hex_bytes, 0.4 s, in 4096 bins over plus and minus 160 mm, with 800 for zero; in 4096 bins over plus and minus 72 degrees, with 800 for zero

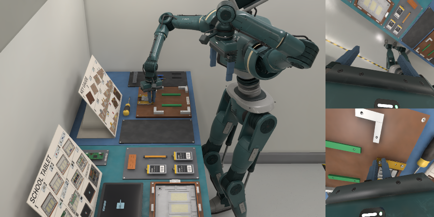R -66 1074 1803, 0 100 0, -91 0 -42, 12. L 202 588 1192, 0 100 0, -35 0 94, 110. Base. Camera 1109, 0 53 85, 100 0 0

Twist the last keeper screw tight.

8047FD7FC8027FD2D3E34800800800800800800000800800800
